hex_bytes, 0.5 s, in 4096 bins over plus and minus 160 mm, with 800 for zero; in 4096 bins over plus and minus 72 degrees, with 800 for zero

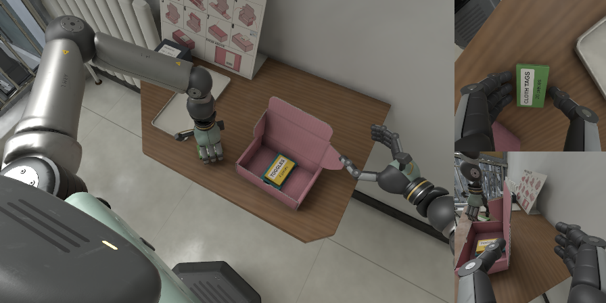R 296 700 371, -51 26 82, 79 -25 56, 84, tips 0 -52 145, 23 50 147, 0 50 147, -23 50 147. L -106 896 487, 0 100 -2, -23 2 97, 62, tips 0 41 144, 23 -39 147, 0 -39 147, -23 -39 147. Base. Camera 913, -5 88 47, 100 6 0

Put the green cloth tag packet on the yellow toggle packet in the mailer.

8008008008008008005408008008008008008008008008008008008007F88007FC804803800AA58007C780780084280080083F7FF8008477FF800800800
